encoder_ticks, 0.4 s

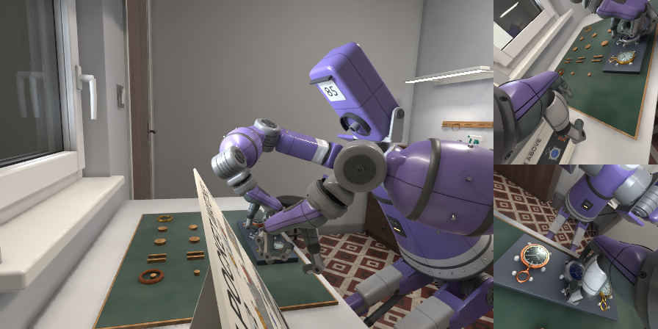R joints 147 12 -112 80 -35 91 66, 457 2 812, 0 0 -100, -99 14 0, 27, tips 16 18 107, 16 77 108, 7 45 63, -10 43 56. L joints 149 81 -97 115 101 -63 -5, 500 280 861, 0 0 -100, -77 64 0, 34, tips 15 -13 110, 15 -80 111, 6 -43 74, -10 -41 66. Torso joints 213. Base. Camera 675 717 1114, -21 -96 -15, -98 21 3
3718,2187,774,2956,1652,3083,2794,27,16,18,107,16,77,108,7,45,63,-10,43,56,3738,2968,944,3360,3199,1331,1986,34,15,-13,110,15,-80,111,6,-43,74,-10,-41,66,213,0,0,2048

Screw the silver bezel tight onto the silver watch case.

3749,2262,741,3034,1700,2926,2968,12,17,24,106,17,69,106,7,45,63,-10,43,56,3739,2967,945,3360,3200,1330,1986,34,15,-13,110,15,-80,111,6,-43,74,-10,-41,66,213,0,0,2048
